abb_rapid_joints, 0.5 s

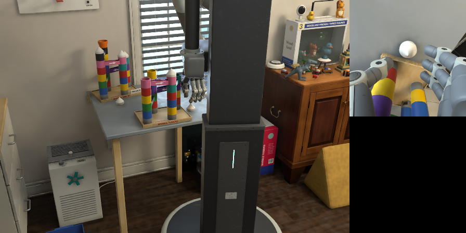R joints -40 60 -27 121 76 34 79, 438 125 805, -6 9 -99, -83 -56 0, 57, tips 0 -41 176, 30 39 178, 0 39 178, -30 39 178. Torso joints 893. Base. Camera -1356 247 1526, 91 -2 -42, -2 -100 -1
MoveAbsJ [-40.3,60.0,-26.7,121.0,76.5,33.6,79.1], vmax, fine, tool0;
g_MoveTo 57.2;
Set_thumb [0.0,-41.3,175.8];
Set_index [30.3,39.0,177.8];
Set_middle [0.0,39.2,178.4];
Set_ring [-30.3,39.3,177.9];
Set_torso [892.5];
Set_base [0.0,0.0,0.0];

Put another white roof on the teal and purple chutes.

MoveAbsJ [-38.1,66.0,-23.6,117.3,83.1,31.8,74.4], vmax, fine, tool0;
g_MoveTo 56.0;
Set_thumb [0.0,-40.0,175.8];
Set_index [30.3,38.9,177.8];
Set_middle [0.0,38.6,178.4];
Set_ring [-30.3,39.5,177.9];
